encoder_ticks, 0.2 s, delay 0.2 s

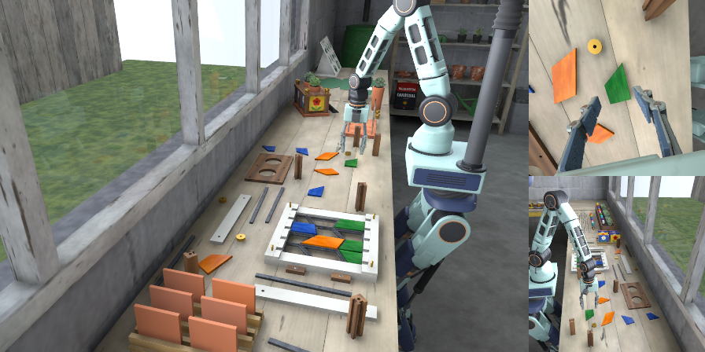R joints 19 19 -17 136 13 27 43, 304 -183 73, 0 1 -100, -100 -2 0, 65. Torso joints 385. Base. Camera 257 1455 708, 23 -87 -43, -97 -26 1
2259,2260,1855,3592,2191,2357,2539,65,385,0,0,2048

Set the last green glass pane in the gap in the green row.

2270,2289,1868,3598,2210,2320,2522,65,385,0,0,2048
